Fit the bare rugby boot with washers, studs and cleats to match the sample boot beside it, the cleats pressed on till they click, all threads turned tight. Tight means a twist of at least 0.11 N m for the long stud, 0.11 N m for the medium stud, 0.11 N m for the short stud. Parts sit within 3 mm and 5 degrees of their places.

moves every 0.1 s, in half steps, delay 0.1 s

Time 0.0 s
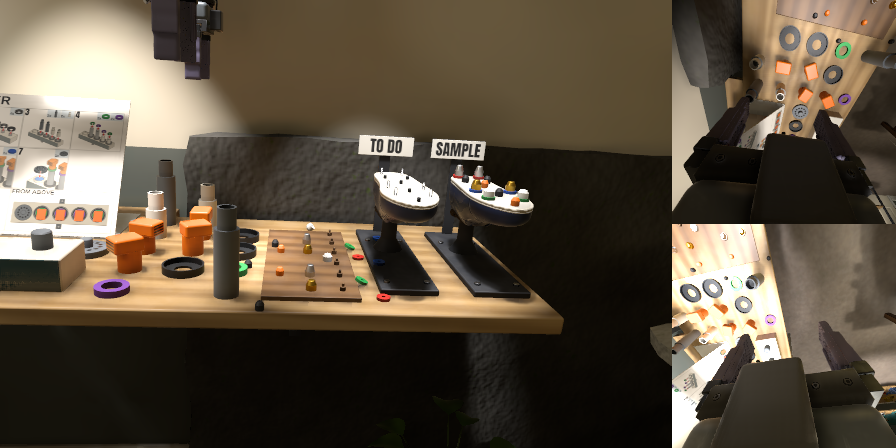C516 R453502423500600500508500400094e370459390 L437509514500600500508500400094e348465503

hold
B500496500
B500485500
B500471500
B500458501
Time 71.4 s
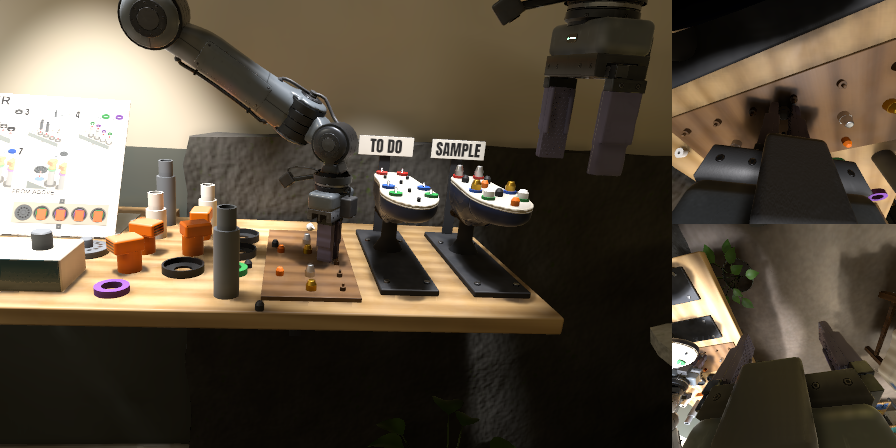C516 R564521383500600500507500400094e480478350 L505587485500600500457500410017e429485477

L503470497500496500500
L506456492500474500500
L511448486500448500500
L514448483500430500500
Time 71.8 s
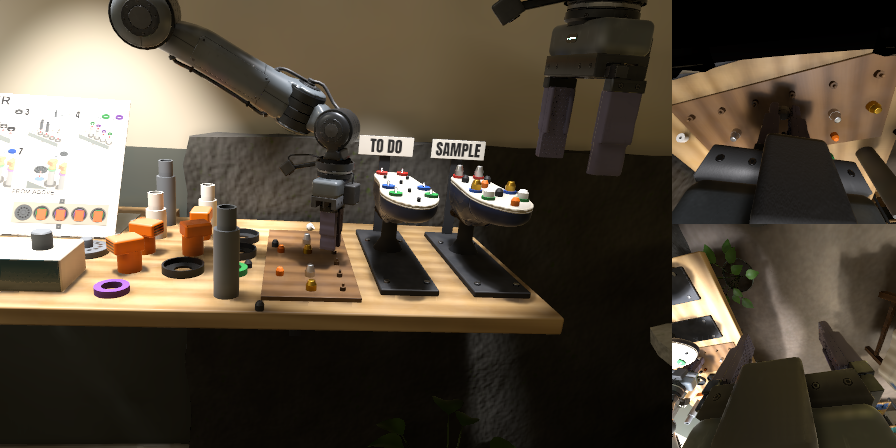C516 R564521383500600500507500400094e480478350 L506579484500600500470500405017e427485474

L514452483500418500500
L514458483500414500500
L514460483500412500500
L514462486500414500500
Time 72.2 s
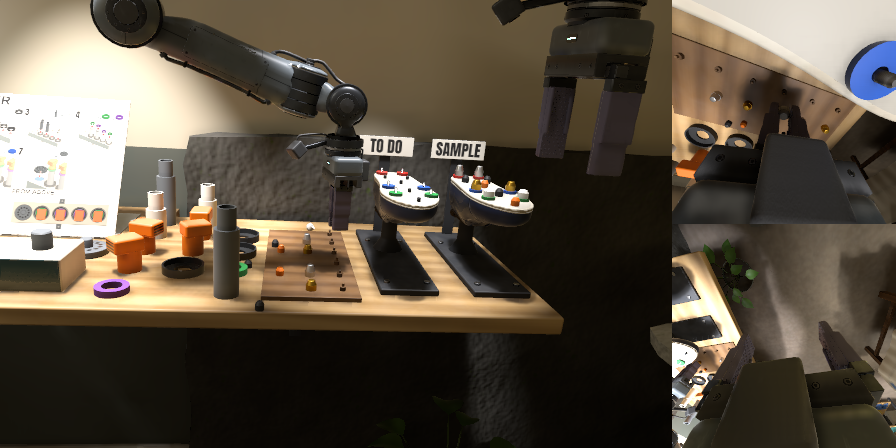C516 R564521383500600500507500400094e480478350 L509569480500600500532500405017e425486462

L514464486500414500500
L514464486500414500500
L514466486500414500500
L514468486500412500500
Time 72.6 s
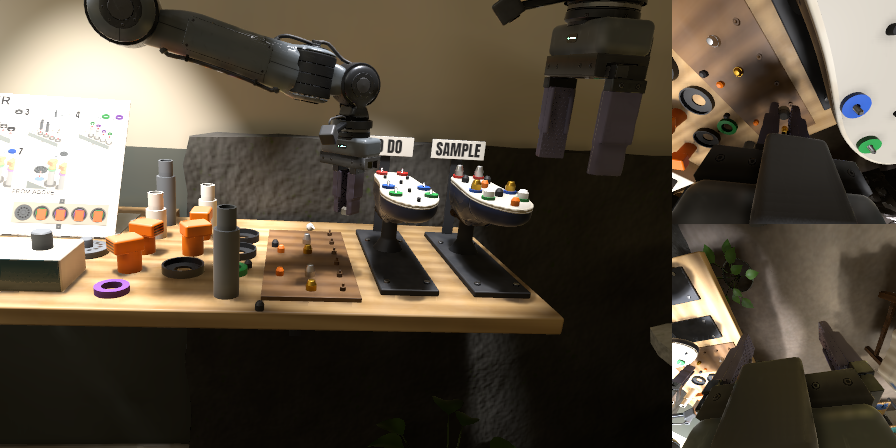C516 R564521383500600500507500400094e480478350 L512560477501600500584499446017e426486456

L513468485500412500500
L514466486500414500500
L513468487500414500500
L516468487500414500500
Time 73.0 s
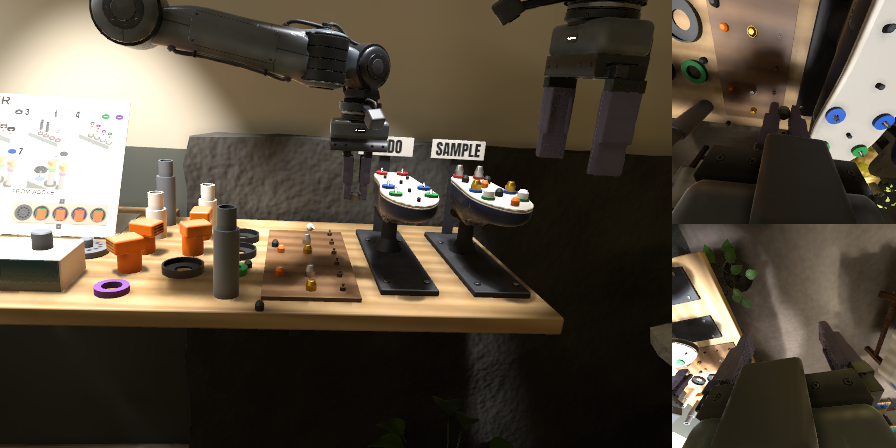C516 R564521383500600500507500400094e480478350 L515553473501600500599499511017e428486456

L517468486500412500500
L517466486499412501500
L518466485499412501500
L523468486500414500500
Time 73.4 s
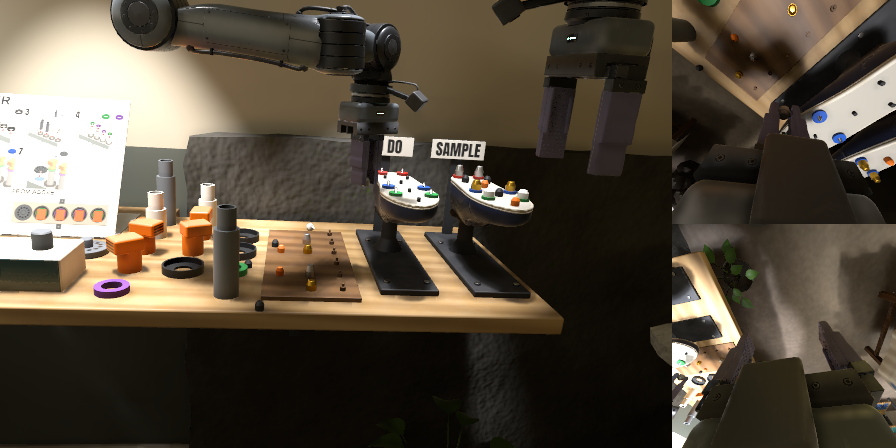C516 R564521383500600500507500400094e480478350 L518546470501600500570499571017e433487462

L526468486500414500500
L531472483499414501500e549492541
L537476486499420501500e547492524
L538486487500432500500e540494506
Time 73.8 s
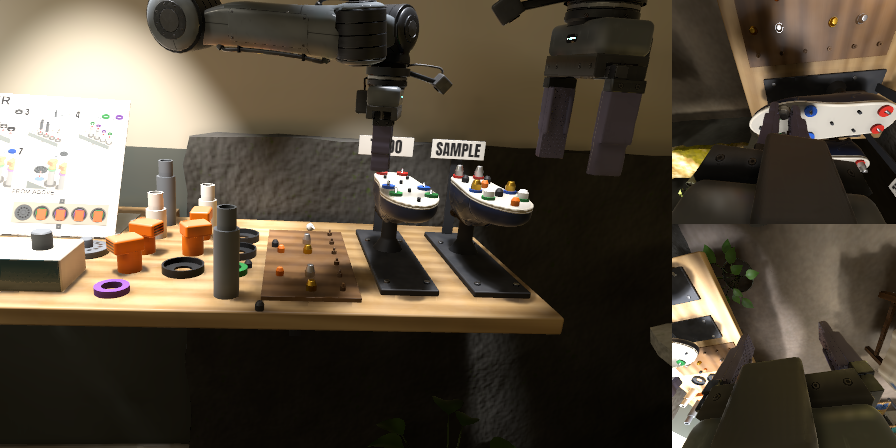C516 R564521383500600500507500400094e480478350 L524540467500600500519499598017e443485473

L533496490500448500500e531498489
L520506492500466500500e518500482
L507512496500484500500
L501508499500494500500
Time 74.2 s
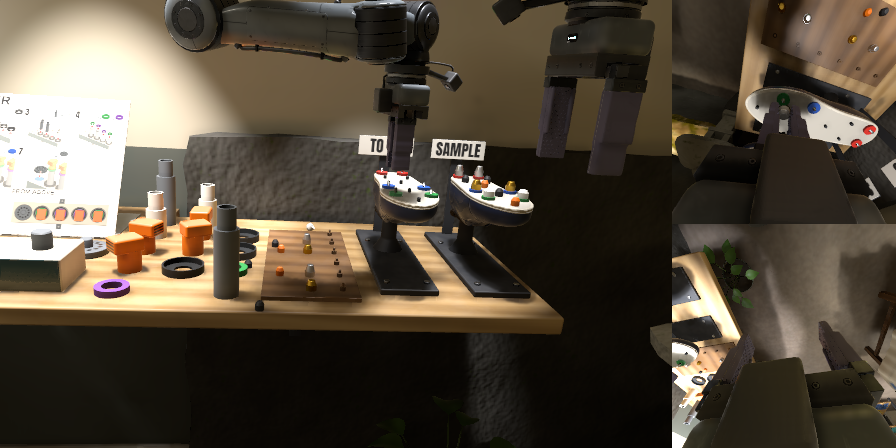C516 R564521383500600500507500400094e480478350 L531539465500600501477499597017e450485472

hold
hold
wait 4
L500504500
L500508500499500499500
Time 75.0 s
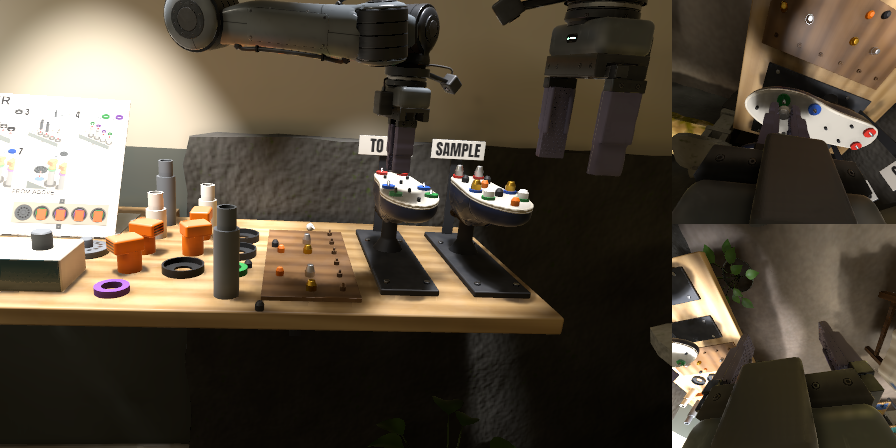C516 R564521383500600500507500400094e480478350 L531539465500600501476499597017e450485470

L500510500
L500510500
L500508500
L500508500
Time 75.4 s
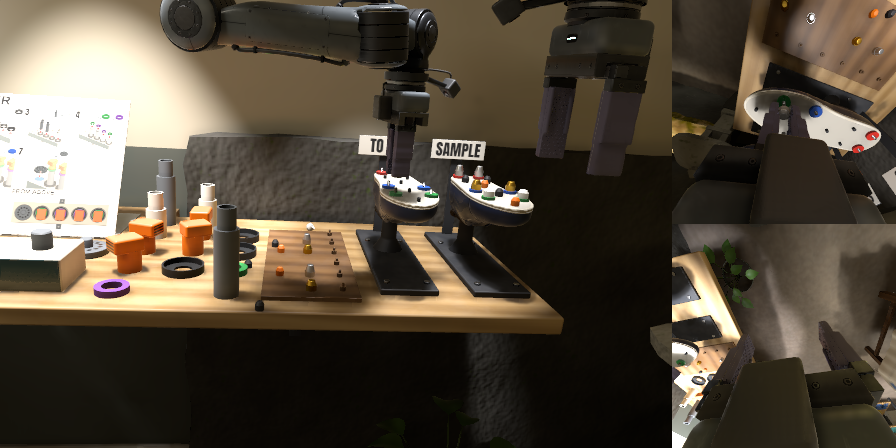C516 R564521383500600500507500400094e480478350 L531541465500600500476500597017e450485467

L500510500
L500510500
L500510500
L500510500
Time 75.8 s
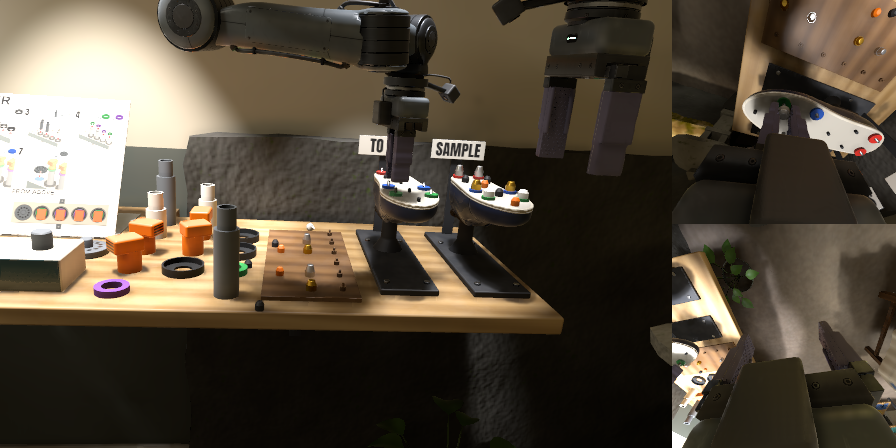C516 R564521383500600500507500400094e480478350 L531543465500600500476500597017e450485464

L500510500
L500510500
L500510500
L499510499
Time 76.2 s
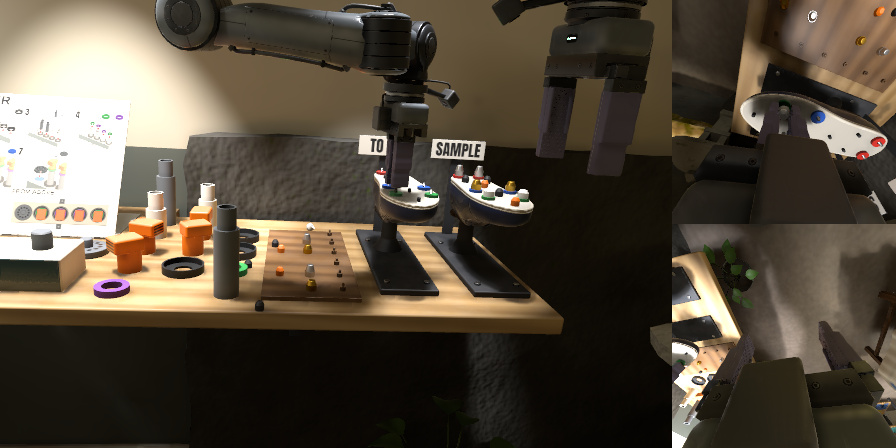C516 R564521383500600500507500400094e480478350 L531546465500600500476500597017e450486461

L500510500
L500510500
L500500500
hold
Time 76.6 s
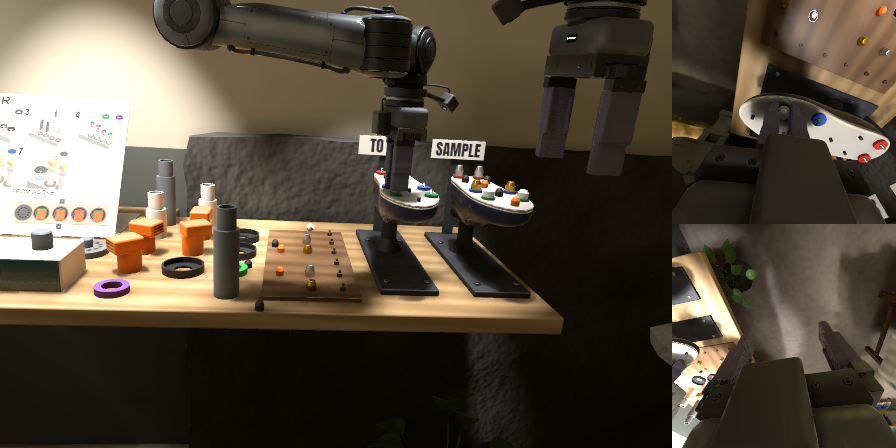C516 R564521383500600500507500400094e480478350 L531547465500600500476500597016e450485459

hold
hold
hold
hold
L500500500500534500500
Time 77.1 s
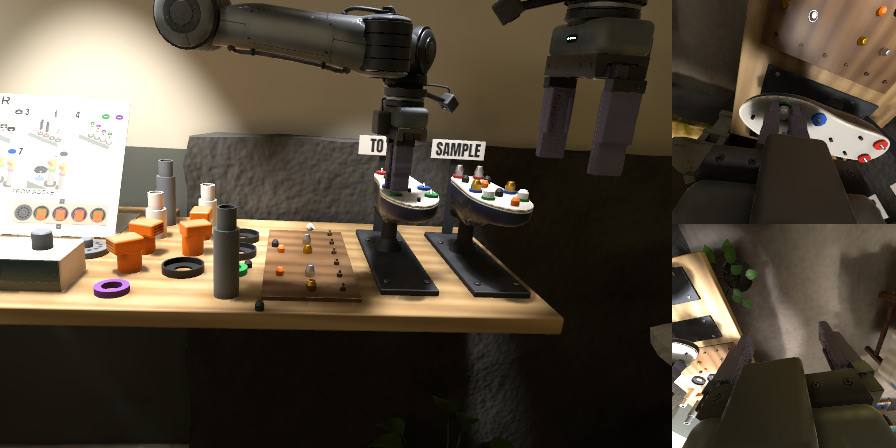C516 R564521383500600500507500400094e480478350 L531547465500600500476500597016e450486459

L500500500500570500500
L500500500500590500500
L500500500500602500500
L500500500501606499500
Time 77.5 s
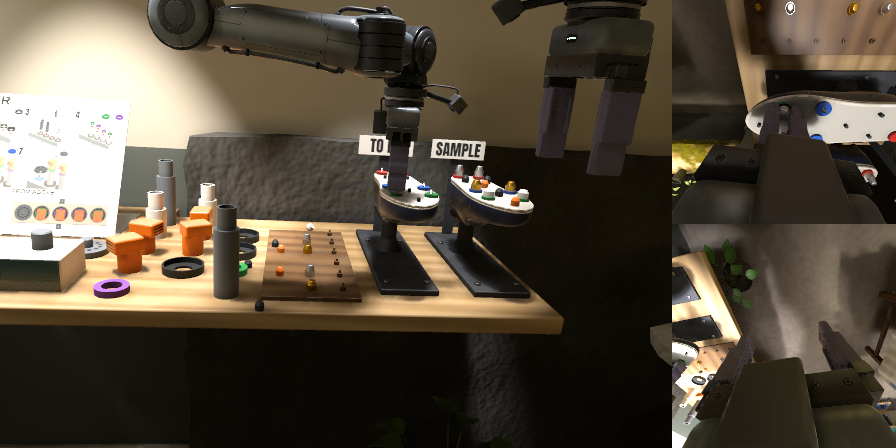C516 R564521383500600500507500400094e480478350 L531547465500600499520501598016e447486460

L500500500500606500500
L500500500500606500500
L500500500500604500500
L499500499500604500500
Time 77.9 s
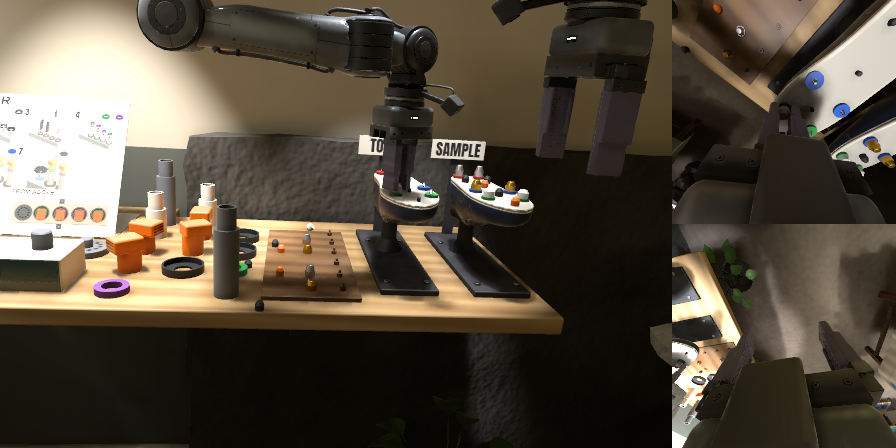C516 R564521383500600500507500400094e480478350 L531547465500600500585500552016e443486460

L499500499500606500500
L499500499500606500500
L499500499500606500500
L499500499500606500500
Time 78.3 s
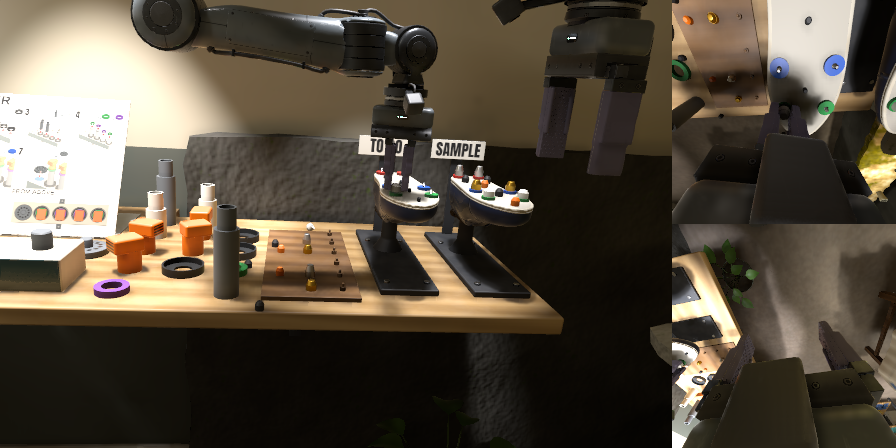C516 R564521383500600500507500400094e480478350 L531547465500600500596500473016e441487460

L499500499500606500500
L499500499500606500500
L499500499500606500500
L499500499501604501500
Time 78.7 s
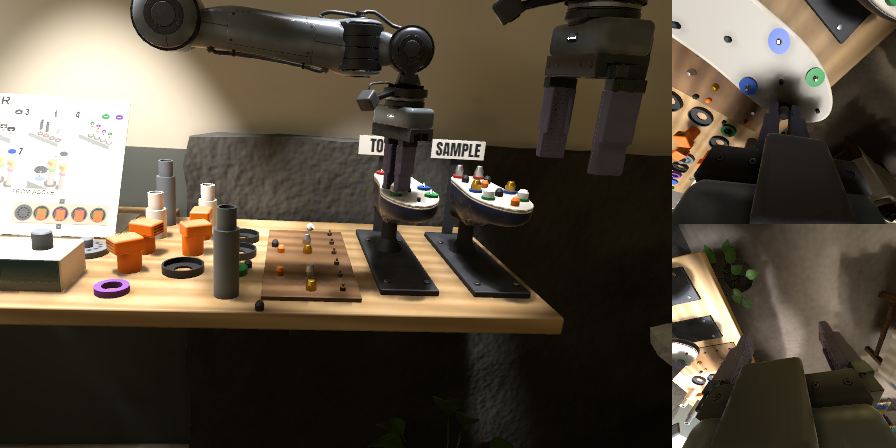C516 R564521383500600500507500400094e480478350 L531547465500600500546500411016e441487460

L499500499501604501500
L499500499500606500500
L499500499500606500500
L500500500501606501500
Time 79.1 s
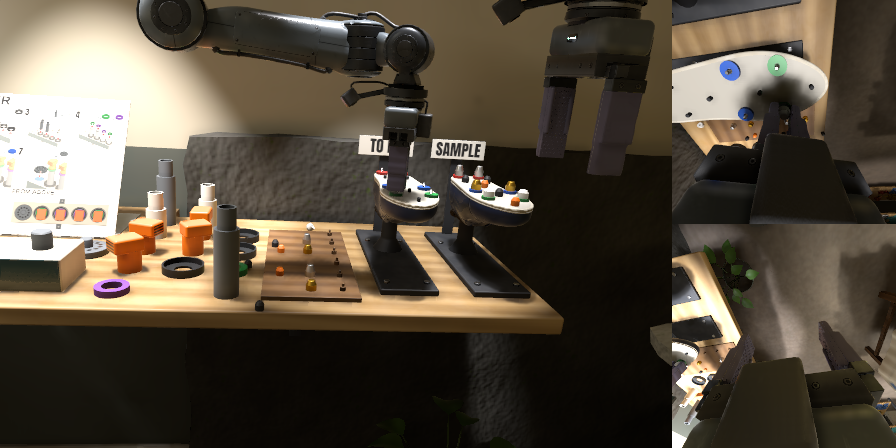C516 R564521383500600500507500400094e480478350 L531547465500600500467500406016e442486460

L500502500501606501500e527498507
L500502500500606500500
L500502500500606500500
L500502500500606500500
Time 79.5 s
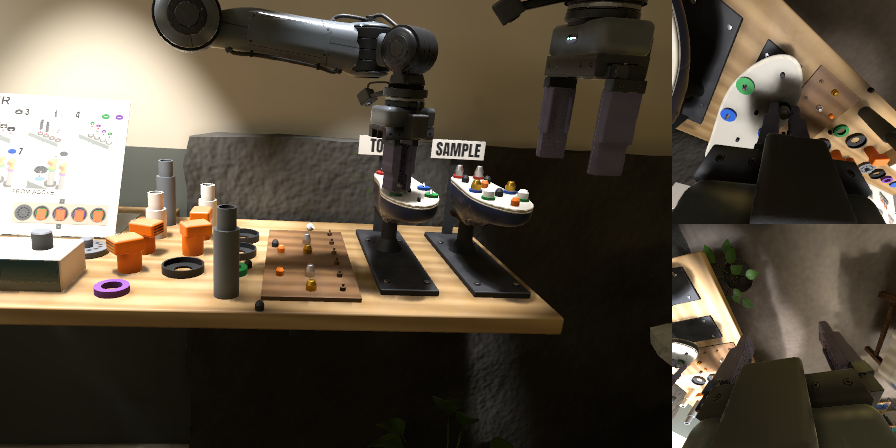C516 R564521383500600500507500400094e480478350 L531547465500600500408500460017e447486461

L500502500500606500500e516496510
L500502500500604500500e503498506
L500502500500606500500e500498506
L500502500500606500500e501500504
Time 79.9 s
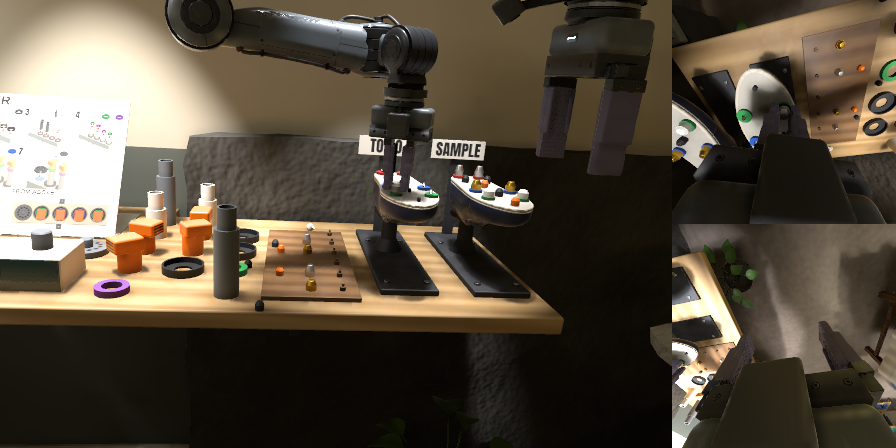C516 R564521383500600500507500400094e480478350 L531547465500600500405500530017e451485462

L500502500500604500500e499500501
L500502500500594500500e499500501
L500502500500578500510e500500503
L500502500500546500507
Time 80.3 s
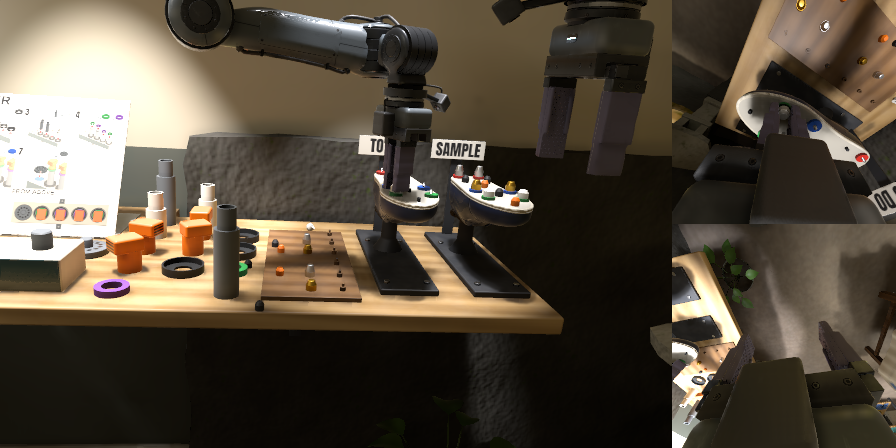C516 R564521383500600500507500400094e480478350 L531547465500600500463500593017e451485462

hold
hold
hold
hold
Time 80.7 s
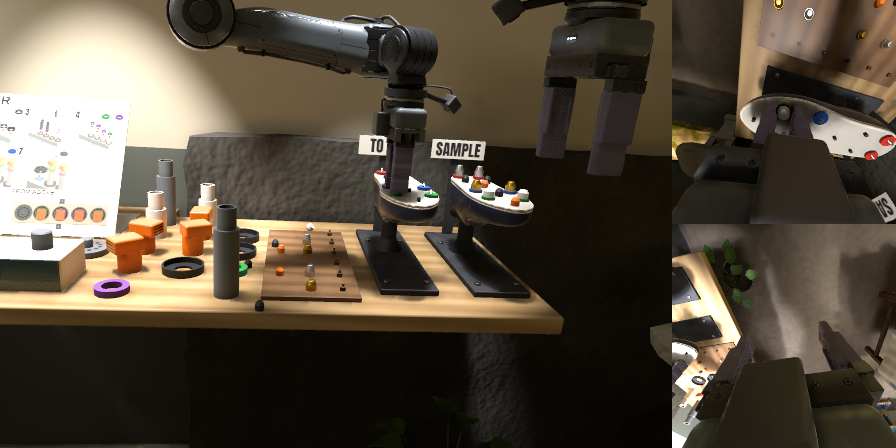C516 R564521383500600500507500400094e480478350 L531548465500600500483500598027e451485463

L500498500500494500500
L500498500500466500500
L501500499500434500500
L499502499500412500500
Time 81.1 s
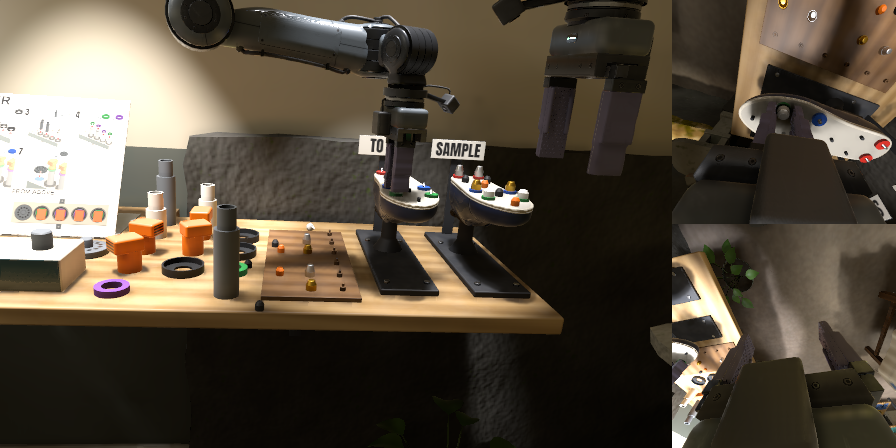C516 R564521383500600500507500400094e480478350 L531547465500600500471500596024e450485462

L500500500501400499500
L500500500501396499500
L499500501500396500500
L500500500500396500500
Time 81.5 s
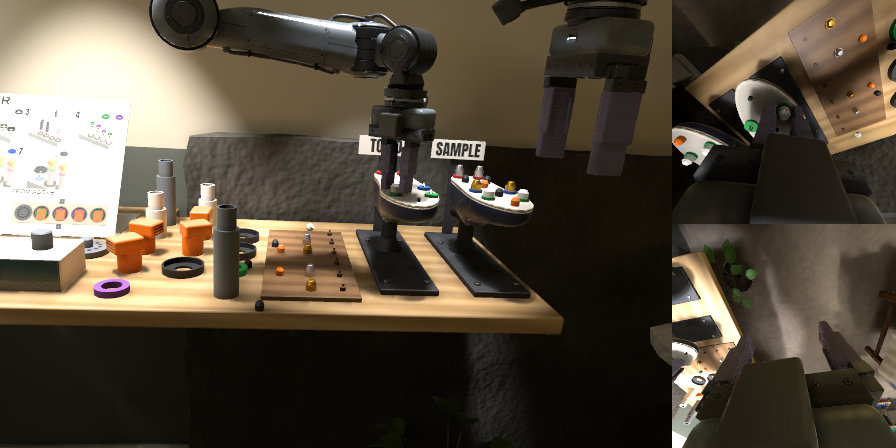C516 R564521383500600500507500400094e480478350 L531547465500600500414500552024e445486461

L500500500500396500500
L501500501500396500500
L500500500500396500500
L500500500500396500500
